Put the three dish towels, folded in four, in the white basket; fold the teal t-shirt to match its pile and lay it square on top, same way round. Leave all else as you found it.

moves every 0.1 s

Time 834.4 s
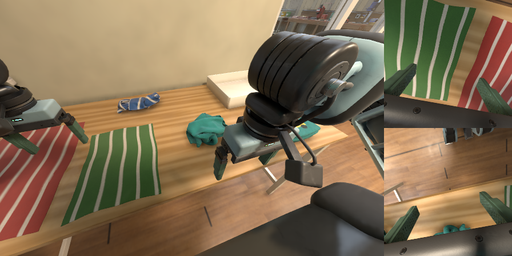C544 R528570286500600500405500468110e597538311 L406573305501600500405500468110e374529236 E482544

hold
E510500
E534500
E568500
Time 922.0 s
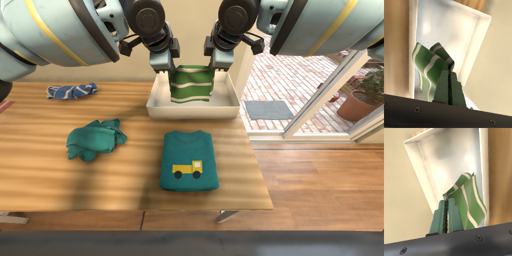C550 R516554361489582557501557418005e588514290 L480554360510581557499443582003e410523291 E500550

hold
hold
hold
hold
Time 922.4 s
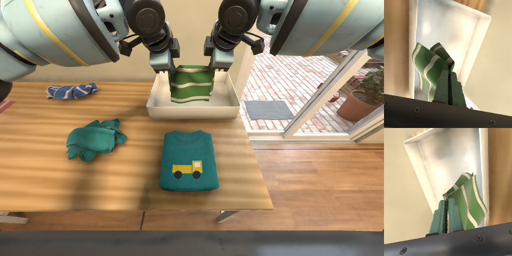C550 R516554361489582557501557418005e588514290 L480554360510581557499443582003e410523291 E500550

hold
hold
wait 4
B500496500
B501489500
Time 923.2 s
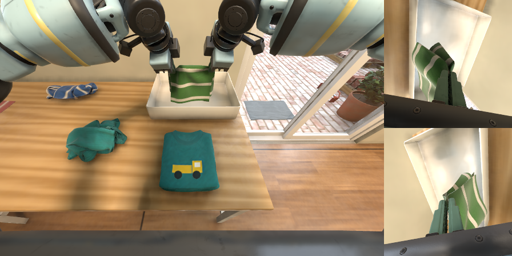C550 R516554361489582557501557418005e588514290 L481554360510581557499443582003e410523291 E500550

B502482500
B503475500
B503471500
B503471500
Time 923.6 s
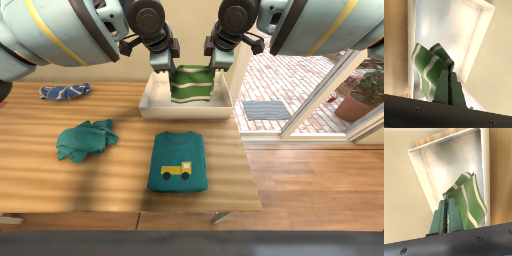C550 R516554361489582557501557418005e588514290 L481554360510581557499443582003e410523291 E500550

B503474500
B502479500
B501487500
hold
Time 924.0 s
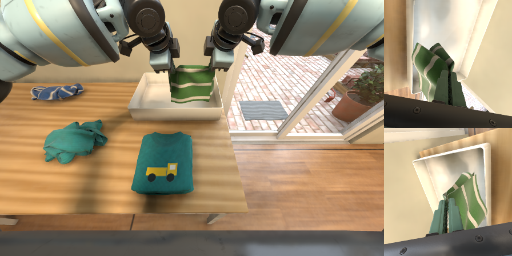C550 R516554361489582557501557418005e587514290 L480554360510581557500443582003e409523291 E500550

hold
hold
hold
hold
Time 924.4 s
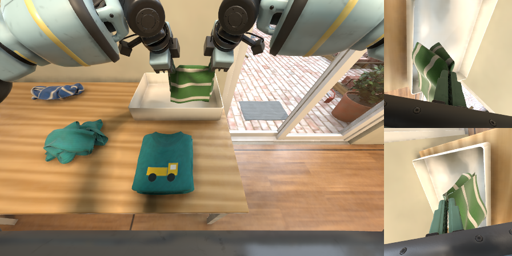C550 R516554361489582557501557418005e588514290 L481554360510581557499443582003e410523291 E500550

hold
hold
hold
hold
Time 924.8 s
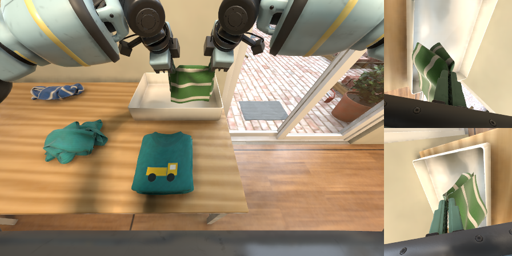C550 R516554361489582557501557418005e588514290 L481554360510581557499443582003e410523291 E500550

hold
R500500501 L500500501
R501501509502500500500 L501501509502500500500
R501503518504500500500 L502503518504500500500
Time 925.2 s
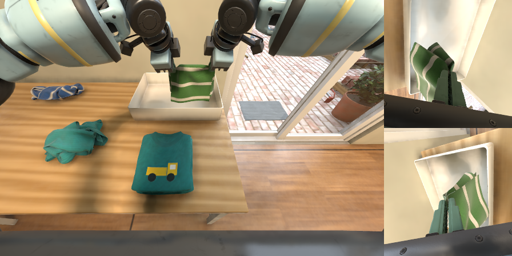C550 R516554364489581558501559419005e587515291 L481554363510580559499441581003e410524292 E500550

R502504526506500500500 L503504526506500500500
R503503530507501499500 L503504530508500500500
R502504532508501499500 L503504533508500501500
R502504534509500500500e490507505 L503503534508500501500
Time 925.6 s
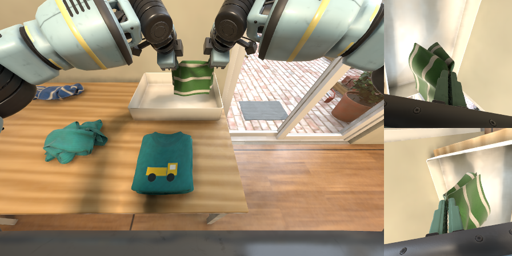C550 R517556377490574566501567426005e584518293 L482556377509574567500433574003e415527294 E500550

R503504534509500500500 L504504535509500500500
R503504533509500500500 L504504534509499500500
R502505531508500500500 L503506532508499500500e517507504
R502507529507501500500 L502507529508500500500e516505504
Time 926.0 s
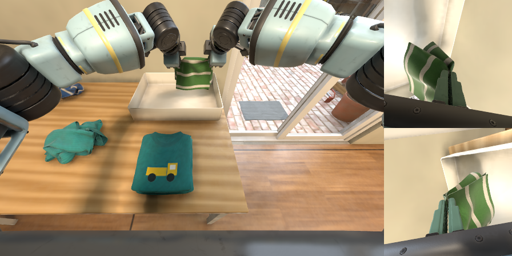C550 R518558391490566575501575434005e578523295 L483559391508566575499425566003e423530296 E500550

R502508526506501500500 L502508526506500500500
R501510522504500500500 L501510523504500500500
R500514520503500500500 L501514520504500500500
R500512519504500500500 L501512518504500500500
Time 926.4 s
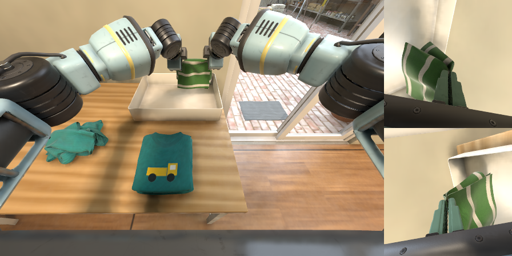C550 R518564401490561579500579439005e572529298 L483565401508561579500421561003e430535297 E500550

R500513517 L500513517503500500500
R500513516503500500500 L500513516503500500500
R500514513503500500500 L500514514503500500500
R500516509502500500500 L500515510
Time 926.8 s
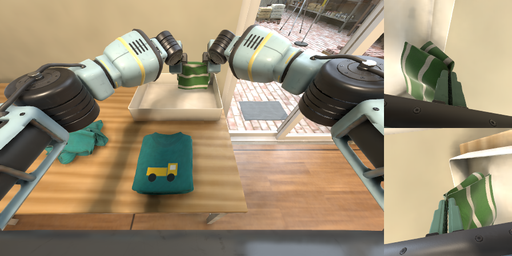C550 R518570408490558581501581442005e566535299 L483571407508558581500419558003e436540298 E500550

R500515505 L501515504501500500500
R499515499 L500514499
R500514493499500500500 L500515493499500500500
R501514489496500500500 L500514489496500500500
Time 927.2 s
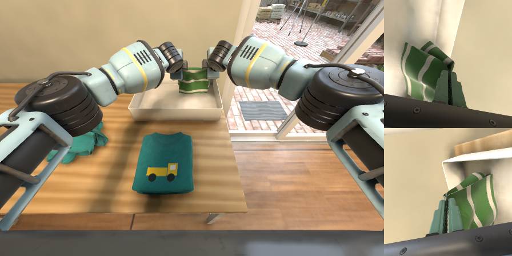C550 R518577407490559580501581441005e566538299 L483577406508559581500419559003e436543298 E500550

R500513487495500500500 L500512487495500500500
R500512485495500500500 L500512485495500500500
R500513485494500500500 L499513485494500500500
R500513485493500500500e506496500 L500513485493500500500
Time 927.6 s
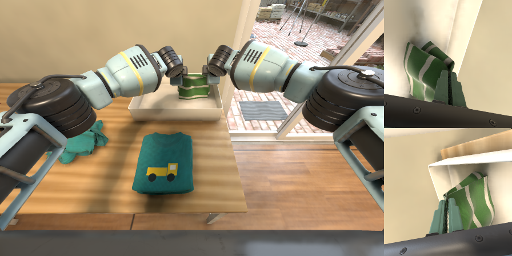C550 R518583400490565575501575434005e570539299 L483582400508565575500425566003e432544298 E500550

R499513485493500500500e506497500 L500513485493500500500e493499500
R500512485493500500500 L499513485494500500500
R500511485493500500500 L500511485494500500500
R500514485493500500500 L500514485493500500500
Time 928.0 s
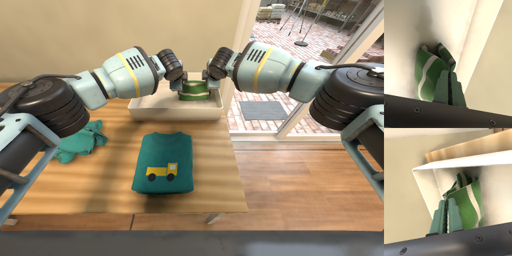C550 R518587393491573568501568427005e573537298 L483587393508572569499431573003e428544298 E500550

R500514486493500500500 L500513485493500500500
R500514486492500500500 L500514485492501500500
R500514485491500500500 L500514485491501500500
R500514485491500500500 L499514485490500500500
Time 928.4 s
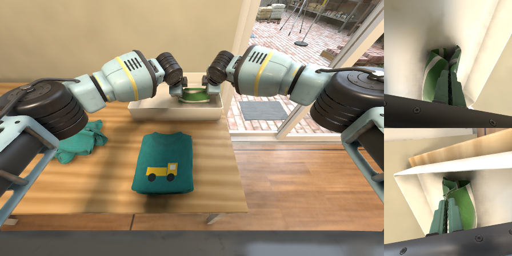C550 R518593387491581559501559419004e575539298 L483593386509580559499441581003e427546297 E500550

R500514485490500500500 L500514485490500500500
R500514485490500500500 L500514485490500501500
R500514485490500500500 L500514485490500501500
R500514485491500500500 L500514485490500500500
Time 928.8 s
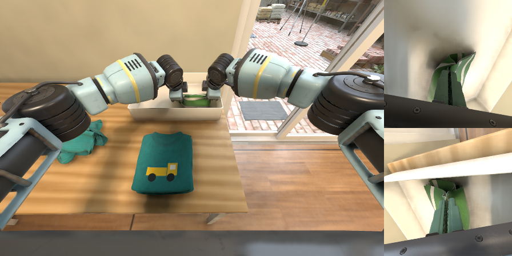C550 R518599380491588546501546411004e575541298 L483600380508588547500453588003e427547297 E500550

R500513484491500500500e500501500 L499513485490500500500
R500513484491500500500 L499512484491500500500
R500510485493500500500 L500511484493500500500
R500510486494500500500 L500510486495500500500
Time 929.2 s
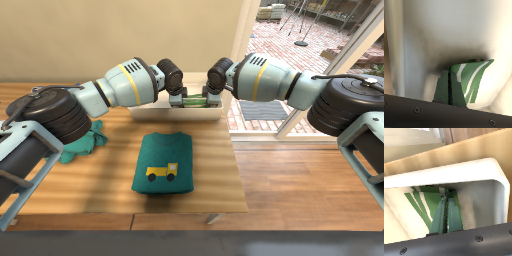C550 R518605373491593535501536407004e575542298 L483605373509593536499464593003e427549297 E500550

R500507488 L500508488497500500500e494500499
R499506490 L500506489498500500500
R500503494
L500501498
